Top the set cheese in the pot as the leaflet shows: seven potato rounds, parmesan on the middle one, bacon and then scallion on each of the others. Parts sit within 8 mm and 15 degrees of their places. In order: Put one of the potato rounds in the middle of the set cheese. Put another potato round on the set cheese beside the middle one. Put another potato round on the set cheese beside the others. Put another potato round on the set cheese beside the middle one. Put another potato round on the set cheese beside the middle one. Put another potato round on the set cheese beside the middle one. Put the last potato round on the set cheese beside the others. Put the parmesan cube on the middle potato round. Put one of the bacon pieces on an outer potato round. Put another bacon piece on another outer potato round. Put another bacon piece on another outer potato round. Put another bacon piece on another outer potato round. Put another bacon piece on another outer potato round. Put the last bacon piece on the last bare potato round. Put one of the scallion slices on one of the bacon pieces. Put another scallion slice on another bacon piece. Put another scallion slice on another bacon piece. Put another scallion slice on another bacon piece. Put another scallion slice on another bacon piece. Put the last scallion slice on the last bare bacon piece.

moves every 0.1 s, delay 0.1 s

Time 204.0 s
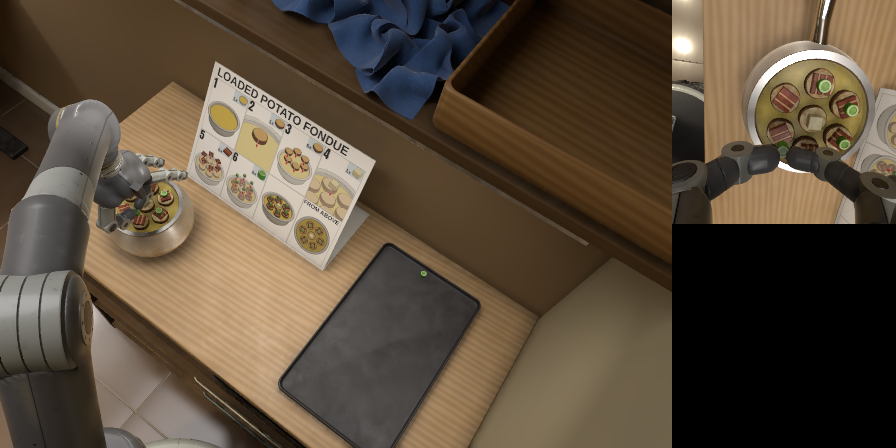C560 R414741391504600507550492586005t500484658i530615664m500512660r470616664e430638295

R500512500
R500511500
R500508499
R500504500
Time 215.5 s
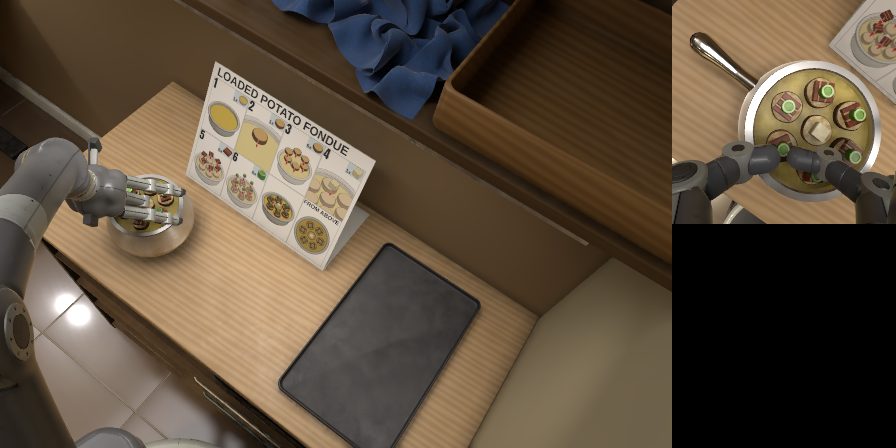C560 R405747396510594533599490500005t500484658i530619662m500513660r470615664e416635289

Rt500500499m500499500
Rt500498500m500502500
Rt500497500m500503500
Rt500497500m500504500
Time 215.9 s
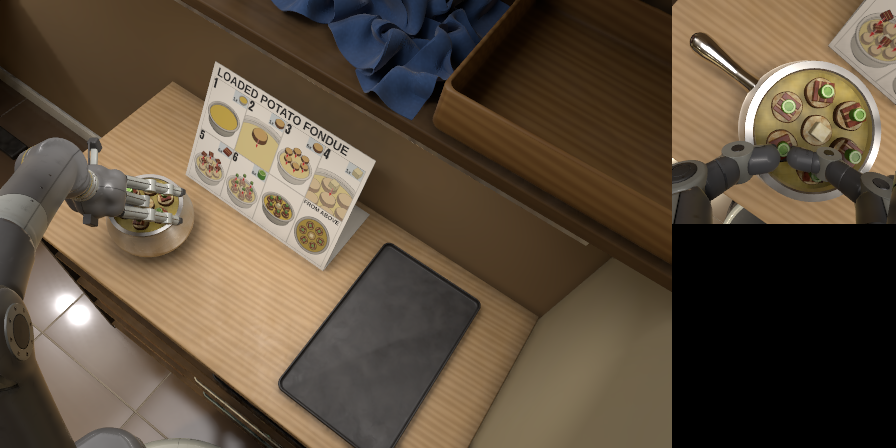C560 R405747396510594533599490500006t500484658i530619662m500513660r470615664e416635289

Ri500503498r500505497
Ri500504496r500507495
Ri500504496r500506495
R500499500i500505496r500503497
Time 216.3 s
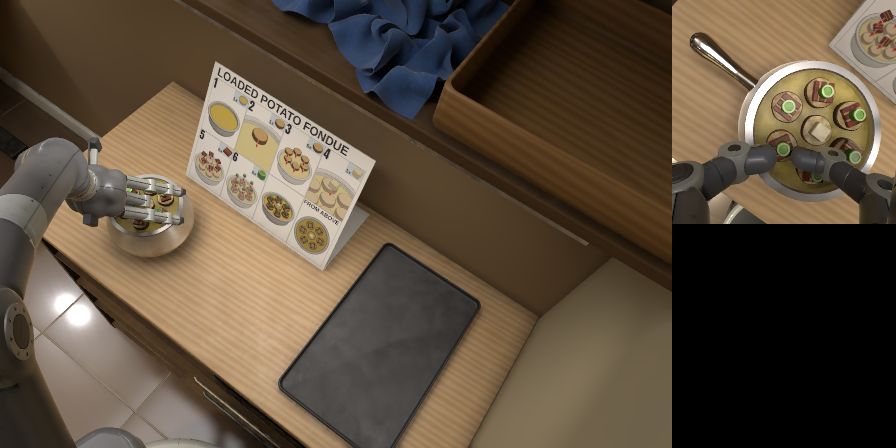C560 R405747396510594533599490500012t500481658i530620661m500517660r470621661e416635289

R500497500i500503497r500505496
R500493499r500505496
R500487499i500505496r500505496
R501479499499500500500i500503497
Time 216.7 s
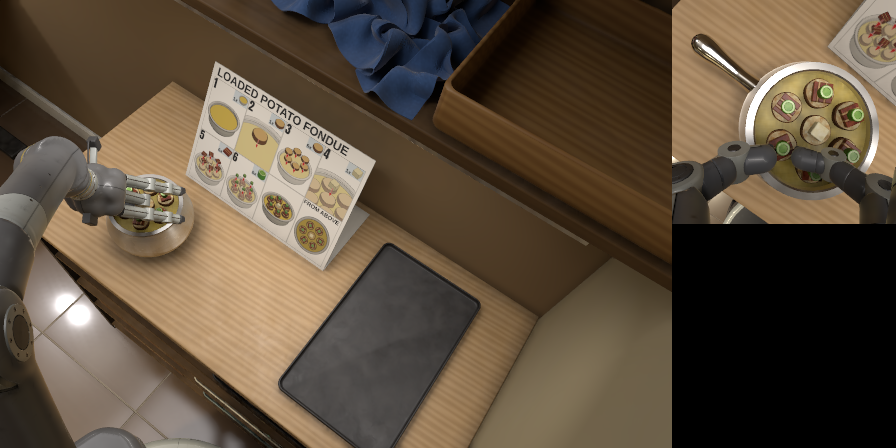C560 R405745396510594533599490500013t500481657i530619662m500517660r470623658e416634288

R501471500497500501500
R502464499495500503500i500505496
R503457498493501504500i500505496
R504457497492501504500i500508493
